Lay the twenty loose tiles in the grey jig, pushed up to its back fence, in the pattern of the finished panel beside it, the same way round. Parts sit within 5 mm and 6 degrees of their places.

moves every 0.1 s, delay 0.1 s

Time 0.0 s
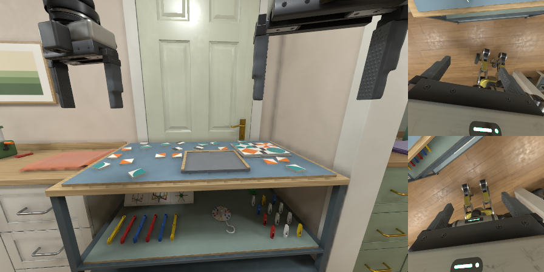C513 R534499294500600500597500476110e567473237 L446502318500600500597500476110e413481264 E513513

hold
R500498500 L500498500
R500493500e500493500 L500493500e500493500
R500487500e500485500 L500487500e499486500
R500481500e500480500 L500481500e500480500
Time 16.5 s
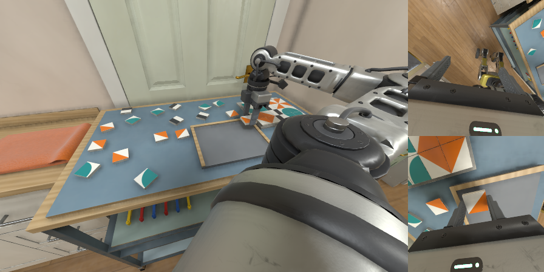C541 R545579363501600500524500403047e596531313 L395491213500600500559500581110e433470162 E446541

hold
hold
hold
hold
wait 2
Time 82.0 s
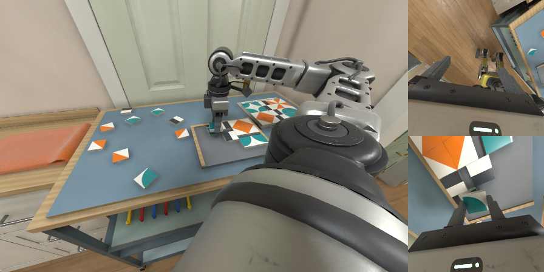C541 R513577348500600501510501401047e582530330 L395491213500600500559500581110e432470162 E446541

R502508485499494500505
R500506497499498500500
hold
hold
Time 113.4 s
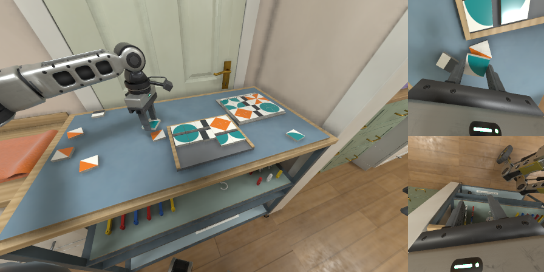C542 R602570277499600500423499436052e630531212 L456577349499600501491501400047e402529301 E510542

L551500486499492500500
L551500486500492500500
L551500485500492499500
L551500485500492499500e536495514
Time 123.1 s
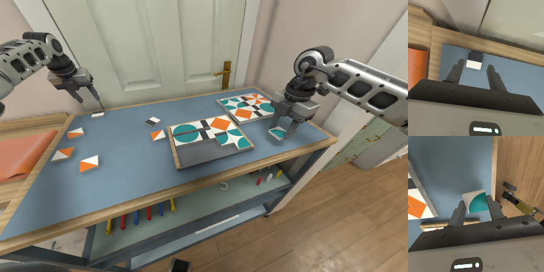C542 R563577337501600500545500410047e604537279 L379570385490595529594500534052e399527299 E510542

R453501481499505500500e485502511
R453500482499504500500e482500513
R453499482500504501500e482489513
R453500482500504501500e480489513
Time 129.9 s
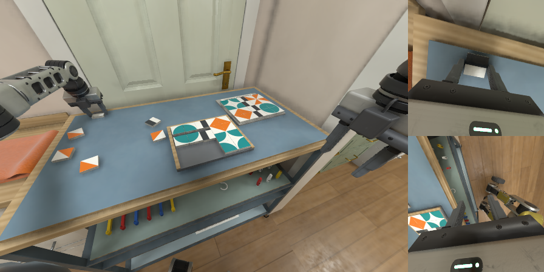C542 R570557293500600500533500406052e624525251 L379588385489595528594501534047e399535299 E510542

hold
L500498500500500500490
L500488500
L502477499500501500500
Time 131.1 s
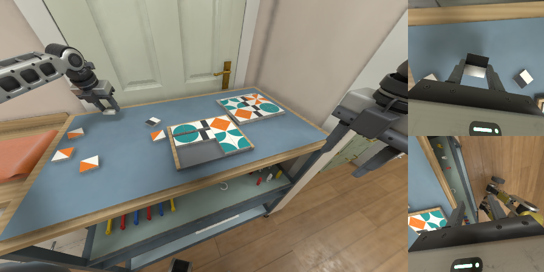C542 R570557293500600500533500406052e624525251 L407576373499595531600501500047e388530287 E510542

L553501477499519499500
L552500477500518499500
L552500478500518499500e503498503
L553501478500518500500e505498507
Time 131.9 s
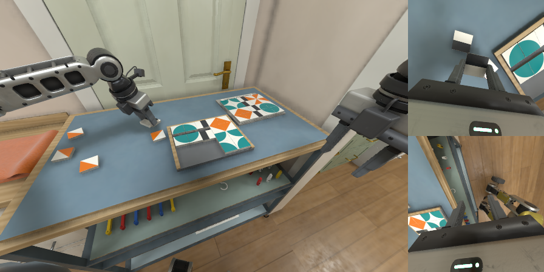C542 R570557293500600500533500406052e624525251 L453576353515595526585501448047e390530290 E510542

L552500478500518500500
L552500477500518500500
L552500477500519500500
L551500478500518500500e527498521
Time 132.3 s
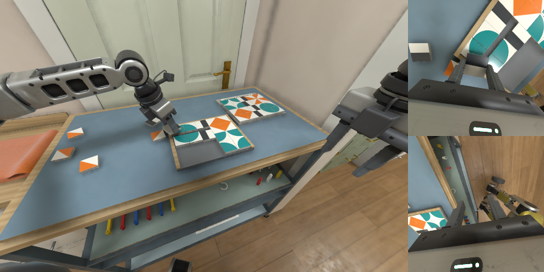C542 R570557293500600500533500406052e624525251 L475576343522595521568501427047e398530298 E510542

L551500478499518500500e530497521
L551500478499518499500e533499520
L550501479500517499500e536501519
L546501481500516500500e535499516
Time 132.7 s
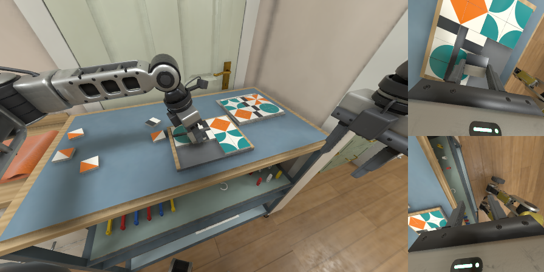C542 R570557293500600500533500406052e624525251 L498577333527595514545500411047e411530307 E510542

L530504487500511500500
L513508494500505499505
L503506499500501499500
hold
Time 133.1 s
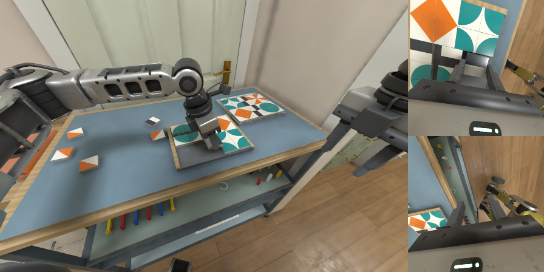C542 R570557293500600500533500405052e624525251 L509578328529595510533500406047e422530311 E510542

L500500500
hold
hold
L499506499
L498511498
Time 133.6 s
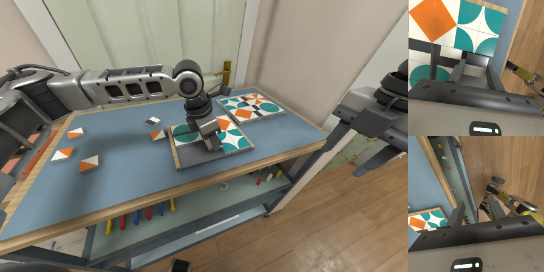C542 R570557293500600500533500406052e624525251 L509579328529595510533500406047e422531311 E510542

L499512499
L500509502
L499505509
L498502515
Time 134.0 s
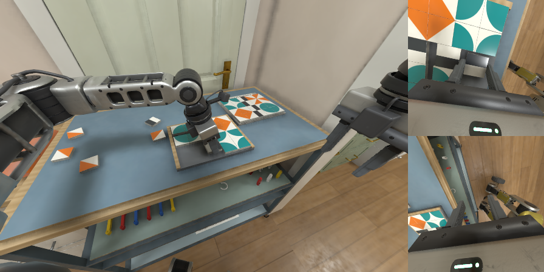C542 R570557293500600500533500406052e624525251 L508583328529595510533500406047e421533311 E510542

L499501512
L500501505500500500510
L500500500501501500505
L500498500
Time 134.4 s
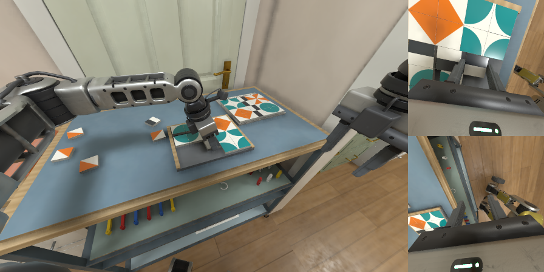C542 R570557293500600500533500406052e624525251 L508584333529595510533500406058e422534311 E510542

L500490500500500500500
L498481501500499500511
L489481506499496501500
L477487513499493503500
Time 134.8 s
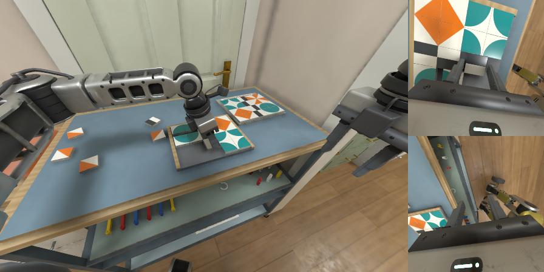C542 R570557293500600500533500406052e624525251 L508580333529595511533500406052e421532311 E510542

R500500500 L466493521498489505500e486491494
L458497525497486506500e482493492
L455499526497486506500e483496492
L455501526496486506500e485496492
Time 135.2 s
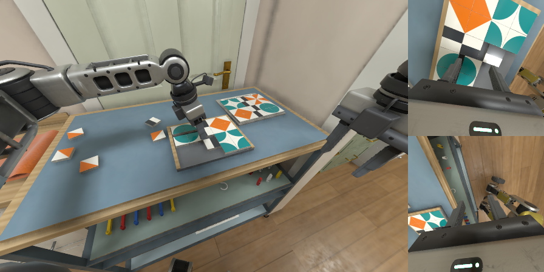C542 R570557293500600500533500406052e624525251 L494576341521597512547500412063e415529309 E510542

L455500527496486506500
L455499527496486505500
L455499526496486505500
L456501526496485505500
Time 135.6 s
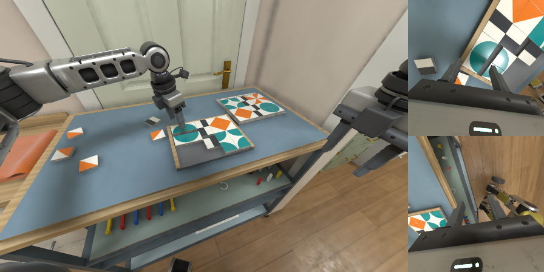C542 R570556293500600500533500405052e624525251 L474575353511599509564500423063e410527306 E510542

L456501527496486505500
L457503526495486505500
L461508523495487504500e505500503
L467514519497490503500e505502504
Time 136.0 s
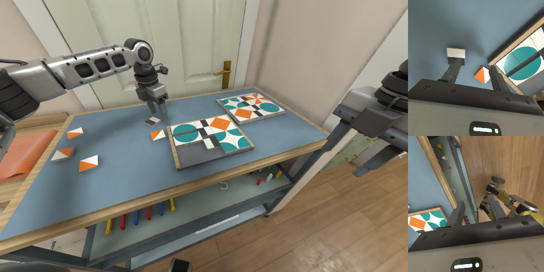C542 R570556293500600500533500406052e624525251 L455576364503600503579500439063e409527306 E510542

L481515511499494502500e502503501
L494511504
L500505501500500500500
hold
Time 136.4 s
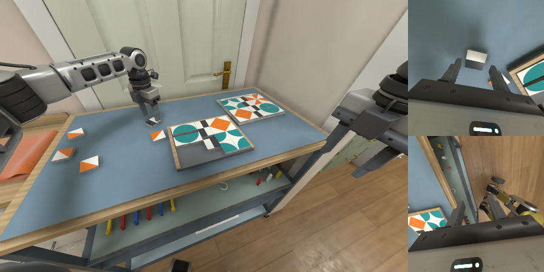C542 R570557292500600500533500406052e624525250 L446582369500600500585500448063e411529306 E510542

hold
hold
hold
L500508501
L499515501
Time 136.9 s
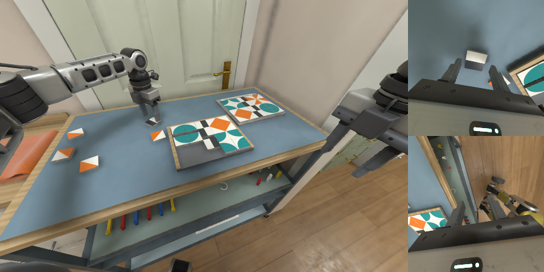C542 R570557293500600500533500406052e624525251 L446583369500600500585500447063e411530307 E510542

L499515500
L500510500
L500506500
L500503500
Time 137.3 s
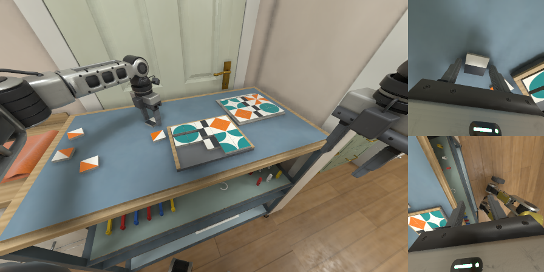C542 R570557293500600500533500406052e624525251 L446588370500600500585500447063e411532307 E510542

hold
L500500500500501500479
hold
hold
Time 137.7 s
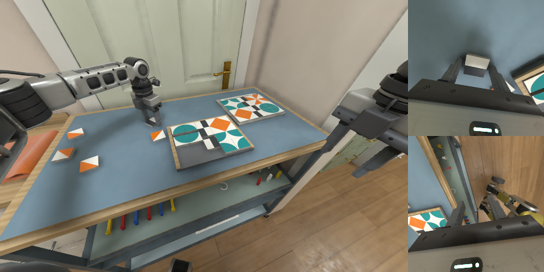C542 R570557293500600500533500406052e624525251 L446589370500600500585500447053e411532307 E510542

hold
L500498500500500500490
L500488500
L502478499
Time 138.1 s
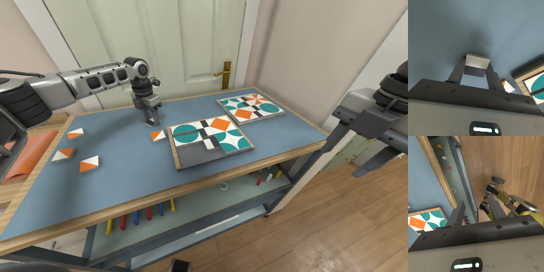C542 R570557293500600500533500406052e624525251 L446589370500600500585500447047e411532307 E510542

L509475494500502500500
L517478487500505500500
L528485478500508500500
L537491471500510500500e501492500
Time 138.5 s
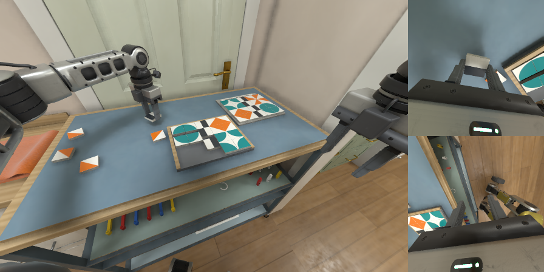C542 R570557293500600500533500406052e624525251 L450579367500600500583500444047e410529306 E510542

L541496469500512500500e504495502
L541499468500512500500e507499504
L541500468499512500500e510498505
L541501468499512500500
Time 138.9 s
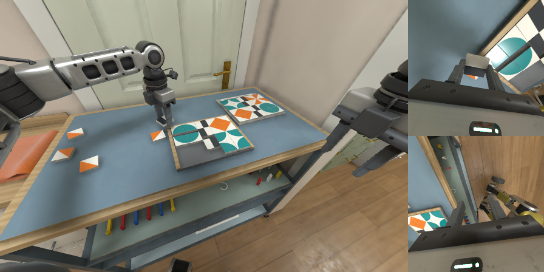C542 R570557293500600500533500406052e624525251 L466577354500600501572501431047e412527307 E510542

L542500468500512500500
L542500468500512500500
L542500468499512499500
L541500468499512499500
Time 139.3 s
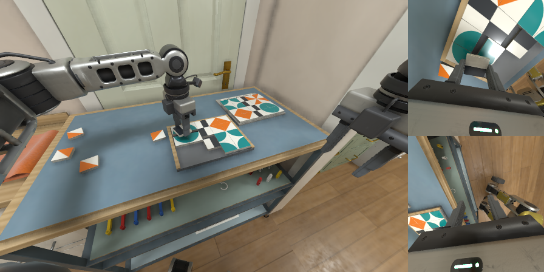C542 R570557293500600500533500406052e624525251 L484577340499600501558501419047e419526310 E510542

L541500468500512500500
L541500469500512500500e533496508
L540501470500511500500e531495506
L535502473500510500500
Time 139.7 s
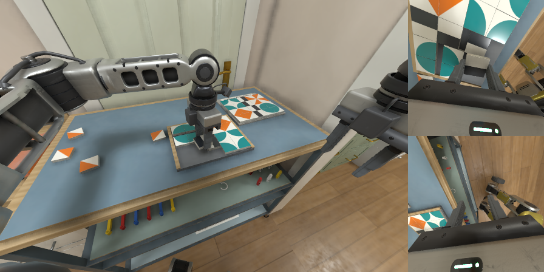C542 R570557293500600500533500406052e624525251 L502577326499600500543500410047e432526314 E510542

L522505483500507500500
L508507494499503499505
L501506499
hold
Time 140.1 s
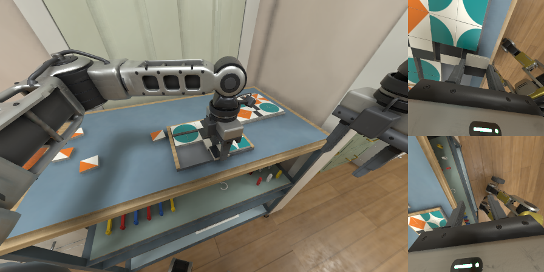C542 R570557293500600500533500406052e624525251 L512579318499600500533500406047e440526315 E510542

hold
hold
hold
L498506499501500500500
L498512498
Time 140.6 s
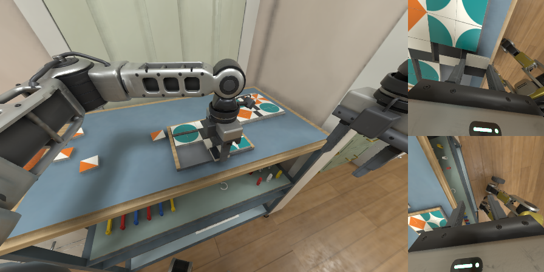C542 R570557293500600500533500406052e624525251 L513579318500600500533500406047e440527315 E510542

L499512499
L499508502
L499505508
L499503512
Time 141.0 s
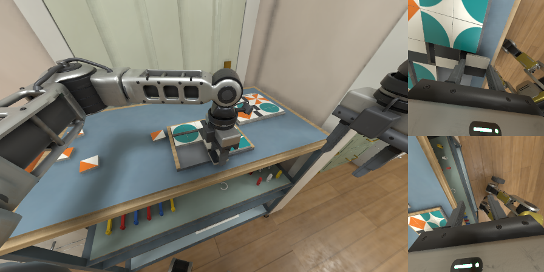C542 R570557293500600500533500406052e624525251 L512584318500600501533501406047e440529315 E510542

L500501510
L500501504500500500510
L500500501500500500505
L500500500
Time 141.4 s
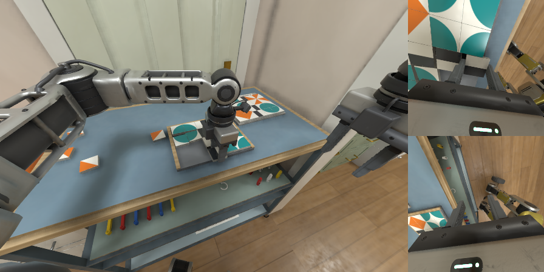C542 R570557293500600500533500406052e624525251 L512585321500600500533500406051e440530315 E510542

hold
L500499500502500500500
L500497500507500502500
L500495500512500504500
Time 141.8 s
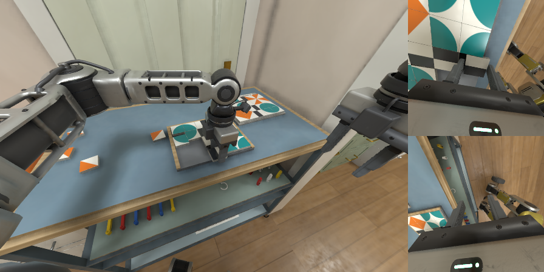C542 R570557293500600500533500406052e624525251 L512585321500600501533501406052e440529315 E510542

L500496501512500505500
L499497503509500504500
L497499508505500502500
L496500511
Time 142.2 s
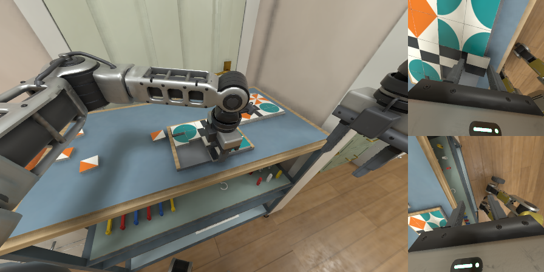C542 R570557293500600500533500406052e624525251 L511583322494598517532518407052e443526315 E510542

L496500509
L498500505
L500499500
L501497497
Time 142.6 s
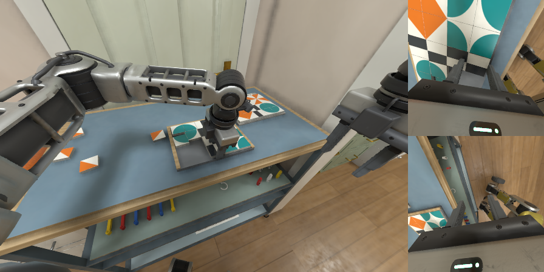C542 R570557293500600500533500406052e624525251 L510583326494598519532520407053e442526315 E510542

L501489497
L499482500500500500511e499489499
L488485505499499500500e488490498
L475493511498498499500e476498497
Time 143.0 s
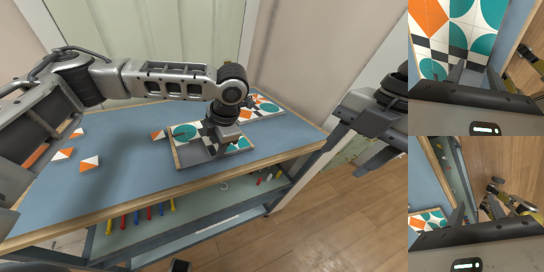C542 R570557293500600500533500406052e624525251 L510579325494598519532520407062e442523315 E510542

L464499515496497498500e465504495
L458500518495497498500e460504492
L455500519495497499500e459503489
L454500519496497499500e461505487
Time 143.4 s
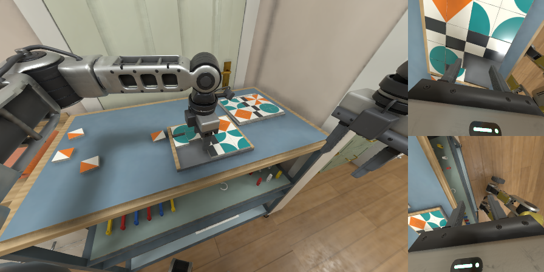C542 R570557293500600500533500406052e624525250 L496577331495599513536514408063e428524313 E510542

L454500519496496498500e465504486
L455500519495496498500e468502485
L455500519496497498500
L456502519496497499500
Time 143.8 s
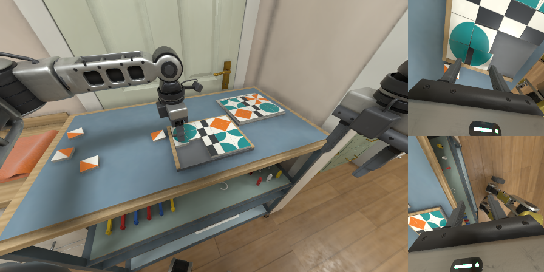C542 R570557293500600500533500406052e624525251 L476577339498600506541507409063e412525307 E510542

L459507517496497499500
L466512514497497499500
L480513508
L494510503
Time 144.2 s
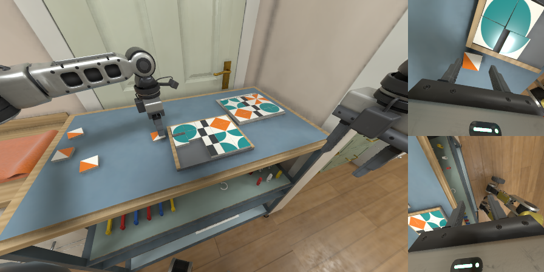C542 R570557293500600500533500406052e624525251 L459580347500600500545500411063e403528301 E510542

L500505501500500500500
hold
hold
hold
